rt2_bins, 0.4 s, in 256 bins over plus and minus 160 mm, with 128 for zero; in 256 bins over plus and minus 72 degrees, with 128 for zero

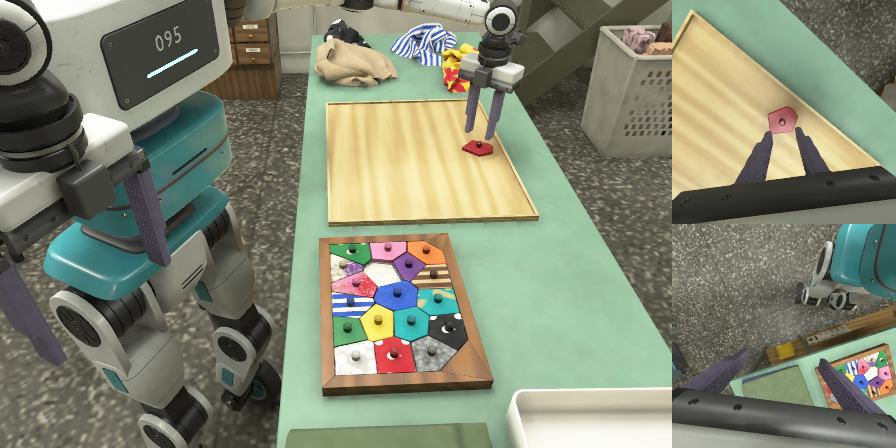R 300 -300 310, 0 0 -100, 0 100 0, 128. L 454 605 71, -1 -1 -100, 97 -24 -1, 42. Base. Camera 662 -503 687, -36 68 -64, 89 46 -2

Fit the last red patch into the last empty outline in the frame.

0 128 128 128 128 128 128 0 129 137 121 128 128 129 172 128 128 128
